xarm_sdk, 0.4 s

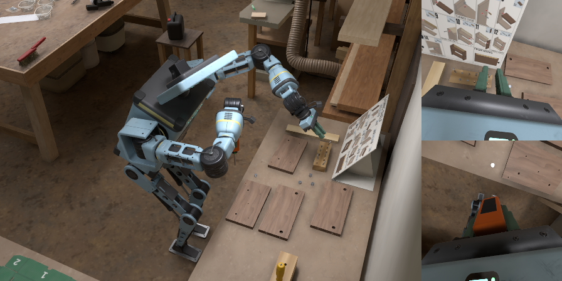R 347 22 1005, 1 1 -100, 50 -87 0, 42. L 706 224 998, 72 1 -70, 1 -100 0, 18. Base. Camera 890 -1274 2312, -33 65 -68, 91 41 -5
right.set_servo_cartesian([346.5, 21.7, 1005.1, -180.0, -0.8, 30.0])
right.set_gripper_position(323)
left.set_servo_cartesian([706.1, 223.5, 998.1, -179.7, -45.8, 0.2])
left.set_gripper_position(136)
base.move(0.0, 0.0, 0.0)

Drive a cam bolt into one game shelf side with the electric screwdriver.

right.set_servo_cartesian([350.0, 24.0, 1004.7, -180.0, -0.5, 30.0])
right.set_gripper_position(246)
left.set_servo_cartesian([708.9, 225.3, 995.1, -180.1, -45.4, 0.5])
base.move(71.2, 41.7, 5.2)
